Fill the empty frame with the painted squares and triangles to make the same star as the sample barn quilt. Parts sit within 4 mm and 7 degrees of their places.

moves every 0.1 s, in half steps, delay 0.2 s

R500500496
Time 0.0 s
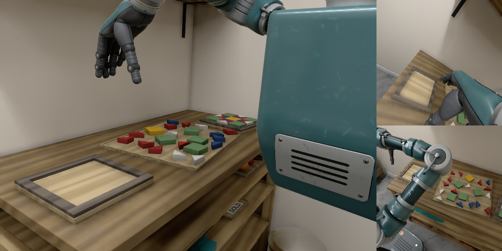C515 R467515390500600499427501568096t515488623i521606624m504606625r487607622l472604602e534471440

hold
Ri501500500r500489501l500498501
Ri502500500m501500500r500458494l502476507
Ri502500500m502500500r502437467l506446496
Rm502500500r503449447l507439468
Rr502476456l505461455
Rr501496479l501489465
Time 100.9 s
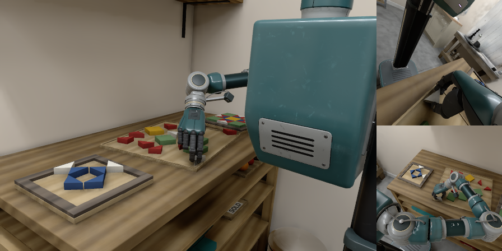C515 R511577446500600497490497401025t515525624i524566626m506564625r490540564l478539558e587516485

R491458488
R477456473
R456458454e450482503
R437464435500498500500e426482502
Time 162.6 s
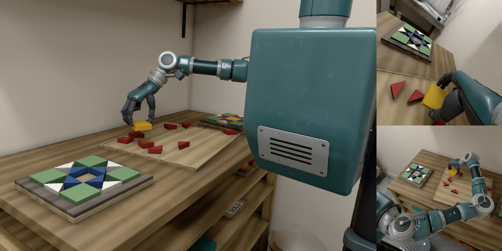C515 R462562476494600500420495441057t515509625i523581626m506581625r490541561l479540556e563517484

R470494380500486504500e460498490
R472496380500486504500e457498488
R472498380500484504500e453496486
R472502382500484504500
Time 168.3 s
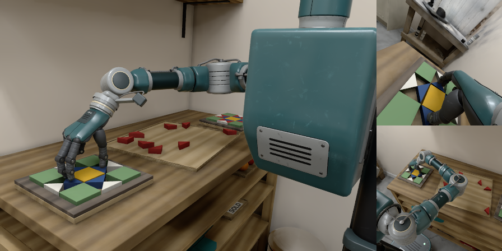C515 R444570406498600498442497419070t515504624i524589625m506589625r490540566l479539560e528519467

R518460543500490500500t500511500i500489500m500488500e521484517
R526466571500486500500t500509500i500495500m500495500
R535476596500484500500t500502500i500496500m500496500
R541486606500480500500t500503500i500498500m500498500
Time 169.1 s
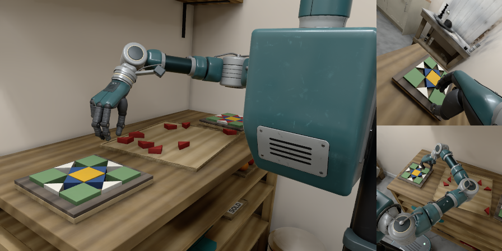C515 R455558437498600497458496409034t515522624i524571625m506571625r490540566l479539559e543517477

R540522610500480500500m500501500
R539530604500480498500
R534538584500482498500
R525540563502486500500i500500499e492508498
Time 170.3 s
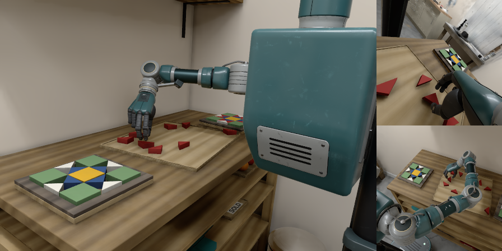C515 R470572475499600496482496402033t515522624i524571625m506571625r490540566l479539560e547522478

R498516496
R498520496
R500518498500502502500
R502514498
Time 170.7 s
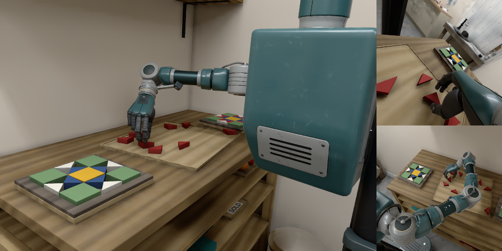C515 R469574475500600496481496402033t515522624i524571625m506571625r490540566l479539560e547523478

R502510498
R500506496
hold
hold
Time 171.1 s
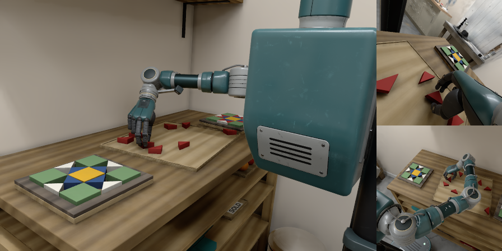C515 R469577475499600496481496402033t515522624i524571625m506571625r490540566l479539560e547525478

hold
hold
hold
R500496498
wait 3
Rt500506500i500496500m500495500
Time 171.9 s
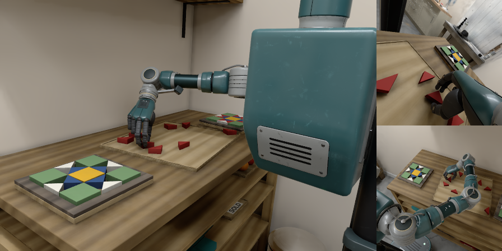C515 R469577475499600496481496402033t515522624i524571625m506571625r490540566l479539560e547525478

R500500496t500511500i500490500m500490500
Rt500512500i500489500m500489500
Rt500503500i500497500m500499500
Rt500503498i499501499m500501499r500500498l500500498
Ri499502499r500500497
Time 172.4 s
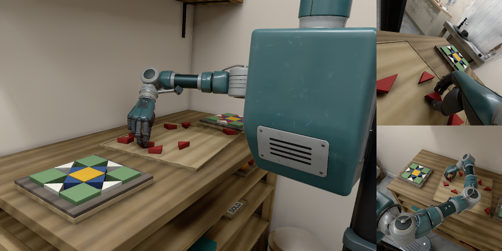C515 R469577475499600496481496402020t515529625i524563626m506563626r490540566l479539560e547525478

Rt500507498i499497499m500496499l501500497
Rt500506500r500500497
Rt500505500i500495500l500501498
Rr500501498
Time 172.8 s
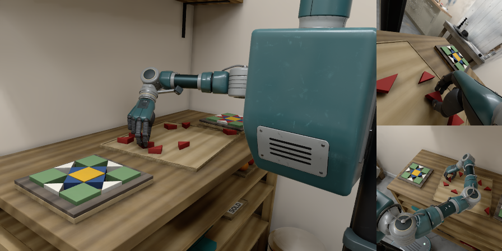C515 R469577475499600496481496402020t515530624i523565625m506564625r490540563l479539557e547525478

Rl500501499
Ri499497499
hold
R502492498
R502480498
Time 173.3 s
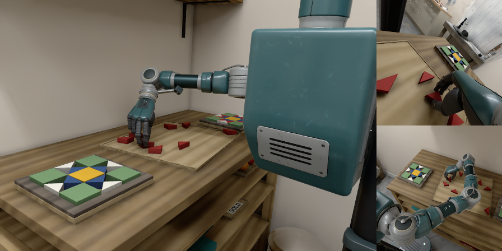C515 R469577475499600496481496402019t515530625i524564626m506564625r491541561l479540555e547525478

R500466492
R499456482502502500500
R496456460504506498500e508478506
R491458433504510498500e512480507
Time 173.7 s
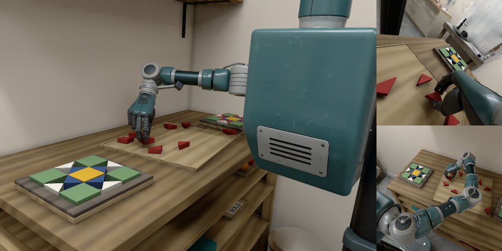C515 R469572475499600496480496402019t515529625i524564625m506564625r491541561l479540555e548524478

R487466407506514498500e510486505
R486472389506518498500e506484504
R484476381508520498500
R484482377508522498500
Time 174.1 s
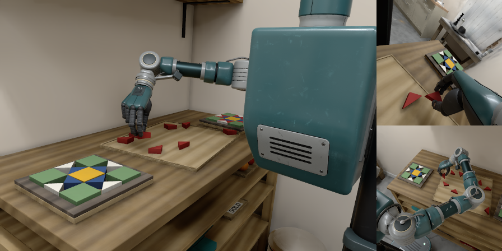C515 R467563456500600501470501405019t515529625i524564625m506564625r491541561l479540555e550518480

R482488375506522498500
R484496375506520496500
R484502377506520496500e449476477
R482510377506520496500
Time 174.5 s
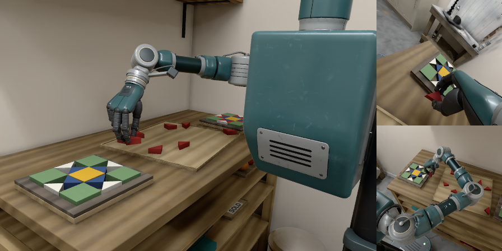C515 R463561433502600506457507410019t515529625i524564625m506564625r491541561l479540555e547516479

R484518389506520498500
R489526407504516498500
R493528436502512498500
R496528462
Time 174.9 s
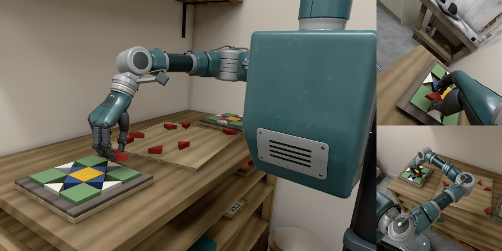C515 R459565407507599511444513418019t515529625i524564625m506564625r491541561l479540555e532511471

R497520480500504500500
hold
hold
hold
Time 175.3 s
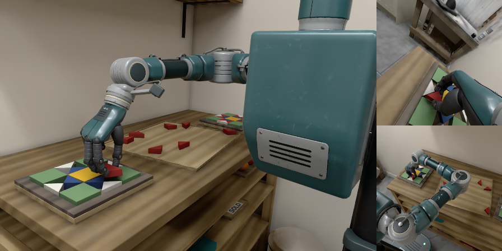C515 R459569401508599511442514420019t515529625i524564625m506564625r491541561l479540555e529513469

R500500498
hold
R500502498
hold
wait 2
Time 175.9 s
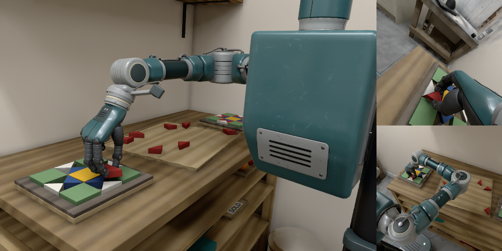C515 R459569402508599511442513420019t515529625i524564625m506564625r491541561l479540555e529513469

R500502498502498500500
R500506498
R500510498502500500500
R500512496
R498508494
R496504492500498500500t501506498
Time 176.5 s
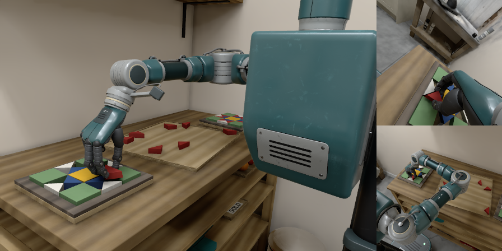C515 R459570402508599512442514420019t515529625i524564625m506564625r491541561l479540555e529513469

R498502494494498504500
R502504500488498509500
R506506506481500513500
R506506506479500513500e539530522
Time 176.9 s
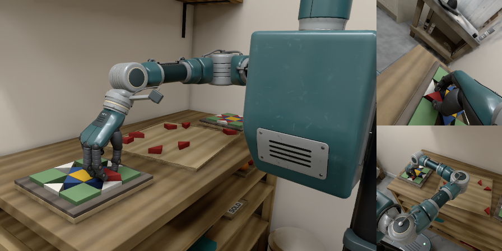C515 R458572401507599511443512419019t515530625i524564625m506564625r491541561l479540555e529515469

R504502502488500509500
hold
hold
hold
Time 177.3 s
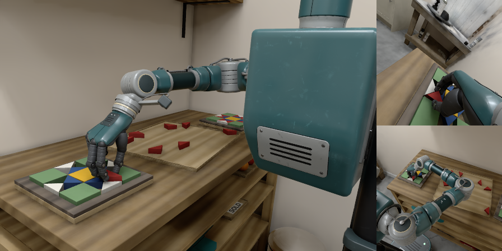C515 R459573402498600498442497418019t515530624i524564625m506564625r491541561l479540555e536520473

Rt500505499i500498499m500498499
Rt500502500i500499500m500499500
Rt500499500i500501500m500501500
Rt500499500i500501500m500501500
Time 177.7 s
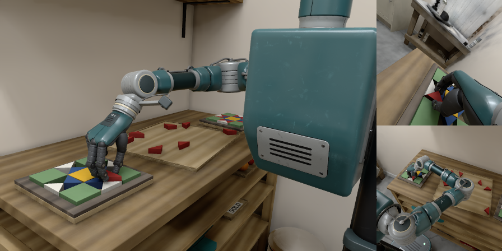C515 R459573402498600498442497418019t515529624i524564625m506564625r491541561l479540555e536520473

Rt500498500i500502500m500502500
Rt500497500i500503500m500503500
Rt500495500i500506500m500506500r500500501l500500501
Rt500492500i500508500m500508500r500500502l500500502
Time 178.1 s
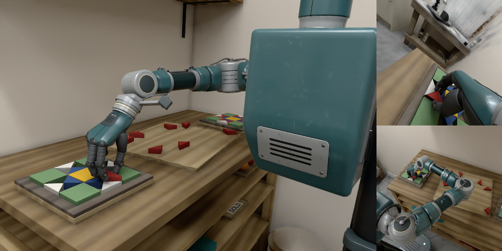C515 R459573402498600498442497418023t515528625i524566625m506565625r491541561l479540555e536520473

hold
Rr499500502l500500502
Rr499500502
hold
